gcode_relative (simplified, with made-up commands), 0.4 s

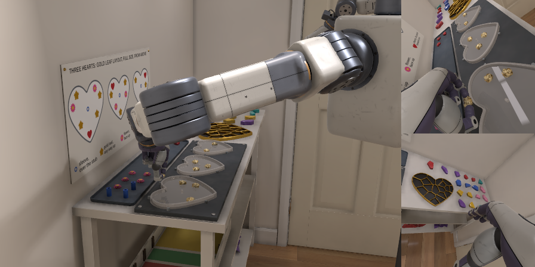R 472 -409 295, 0 0 -100, 100 0 0, 96, tips 15 -12 123, 21 106 124, 4 106 125, -13 107 122, -28 104 102. L 484 316 32, 0 1 -100, -63 78 0, 6, tips 17 -31 106, 18 -62 108, 6 -43 70, -10 -41 62, -22 -40 56. Base. Camera -324 968 456, 68 -68 -27, -70 -71 0

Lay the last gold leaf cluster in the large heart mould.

T2 G91 G1 X-40.4 Y20.0 Z-10.2 A0.3 B0.0 C-5.6 S4.5
